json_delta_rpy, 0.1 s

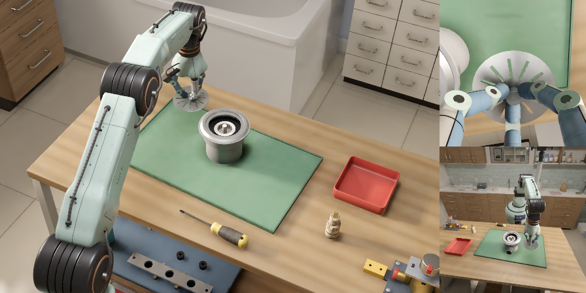R 635 -99 132, 1 0 -100, 87 49 1, 12, tips 0 -13 146, 13 8 146, -12 7 146. Base. Camera -659 -381 1277, 69 11 -71, 15 -99 0

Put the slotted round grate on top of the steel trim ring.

{"arm": {"position": {"x": -10.8, "y": -14.2, "z": 13.3}, "grip": 0.00}}
